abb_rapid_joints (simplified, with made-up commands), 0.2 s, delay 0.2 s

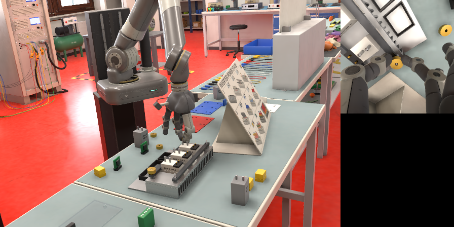R joints -43 32 -43 117 19 50 147, 531 55 81, 1 0 -100, -100 0 -1, 16, tips 0 -22 175, 30 95 176, 0 17 177, -30 95 176. Torso joints 723. Base. Camera 1641 -448 606, -87 36 -34, 41 91 -8
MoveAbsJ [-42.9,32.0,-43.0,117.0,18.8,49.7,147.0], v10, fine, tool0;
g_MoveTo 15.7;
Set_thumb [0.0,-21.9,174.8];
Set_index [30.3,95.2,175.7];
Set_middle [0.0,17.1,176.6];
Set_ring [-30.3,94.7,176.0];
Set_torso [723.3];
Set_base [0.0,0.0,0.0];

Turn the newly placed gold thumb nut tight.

MoveAbsJ [-43.2,32.3,-43.2,116.9,18.7,49.8,147.6], v10, fine, tool0;
g_MoveTo 27.0;
Set_thumb [0.0,-28.4,175.1];
Set_index [30.3,99.2,173.7];
Set_middle [0.0,23.8,176.9];
Set_ring [-30.3,98.7,174.0];
